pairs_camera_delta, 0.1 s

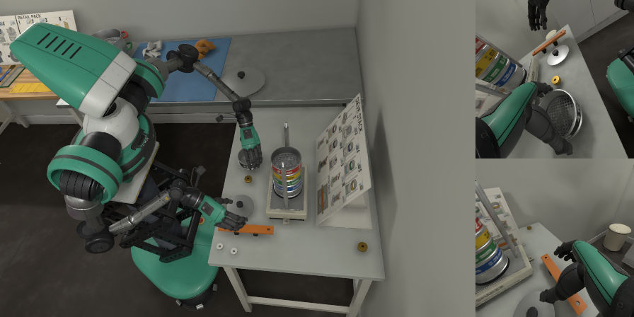R -4 184 1155, 70 17 69, 50 58 -65, 84, tips 15 -3 124, 21 96 125, 4 96 125, -12 97 121, -27 96 106. L 49 -11 1411, 16 63 76, -14 -75 65, 96, tips 15 18 120, 21 -112 121, 4 -112 122, -13 -113 118, -28 -107 101. Base. Camera 1113, -16 -63 -76

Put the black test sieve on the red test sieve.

R: position x=-6 y=-20 z=+55 rotation rx=+1.0 ry=+11.8 rz=+5.8 grip=-1 thumb thumb_x=+0 thumb_y=+0 thumb_z=+0 middle middle_x=+0 middle_y=+0 middle_z=+0 ring ring_x=+0 ring_y=+0 ring_z=+0 little little_x=+0 little_y=+1 little_z=+0 | L: position x=+0 y=+0 z=+0 thumb thumb_x=+0 thumb_y=+0 thumb_z=+0 index index_x=+0 index_y=+0 index_z=+0 middle middle_x=+0 middle_y=+0 middle_z=+0 ring ring_x=+0 ring_y=+0 ring_z=+0 little little_x=-1 little_y=-3 little_z=-2 | base forward=+0 left=+0 turn_left=+0.0
